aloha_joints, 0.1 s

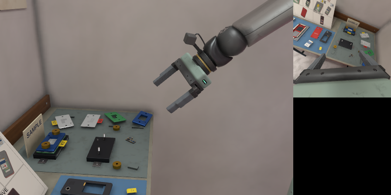R joints 40 0 9 131 73 26 60, 490 -162 1088, 73 5 -68, 32 -90 28, 110. Torso joints 516. Base. Camera 523 468 1337, 2 -92 -38, -100 -4 4
[0.703, 0.000, 0.161, 2.281, 1.280, 0.451, 1.056, 1.00, 0.516, 0.000, 0.000, 0.000]

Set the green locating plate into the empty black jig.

[0.694, 0.006, 0.163, 2.285, 1.384, 0.419, 1.209, 1.00, 0.516, 0.000, 0.000, 0.000]
